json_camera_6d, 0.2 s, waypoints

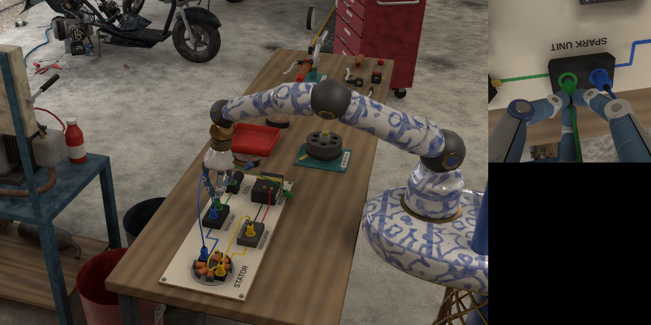R -79 89 1662, -10 89 45, -79 21 -58, 5, tips 0 -9 147, 11 6 148, -10 5 148. Base. Camera 1857, 0 -86 -51
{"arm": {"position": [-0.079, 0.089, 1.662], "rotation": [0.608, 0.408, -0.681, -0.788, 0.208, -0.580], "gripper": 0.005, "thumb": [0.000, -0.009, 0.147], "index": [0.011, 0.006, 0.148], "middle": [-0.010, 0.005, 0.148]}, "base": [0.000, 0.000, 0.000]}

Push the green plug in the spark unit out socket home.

{"arm": {"position": [-0.078, 0.092, 1.662], "rotation": [0.608, 0.408, -0.681, -0.788, 0.209, -0.579], "gripper": 0.000, "thumb": [0.000, -0.008, 0.146], "index": [0.006, 0.004, 0.146], "middle": [-0.006, 0.003, 0.146]}, "base": [0.000, 0.000, 0.000]}
